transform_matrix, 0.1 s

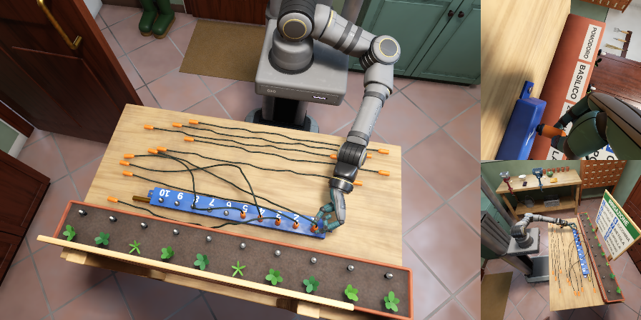R 586 149 55, 55 -67 -49, 81 57 15, 0, tips 7 33 102, 13 52 106, 5 38 53. Base. Camera 795 17 892, -40 -12 -91, -20 98 -4
matrix: -0.181 0.812 0.555 0.586 0.482 0.565 -0.670 0.149 -0.857 0.146 -0.494 0.055; gripper: 0.000; thumb: 0.007 0.033 0.102; index: 0.013 0.052 0.106; middle: 0.005 0.038 0.053
base: 0.000 0.000 0.000

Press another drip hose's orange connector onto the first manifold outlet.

matrix: -0.236 0.819 0.523 0.588 0.456 0.568 -0.685 0.149 -0.858 0.077 -0.507 0.055; thumb: 0.016 0.059 0.089; index: 0.020 0.018 0.087
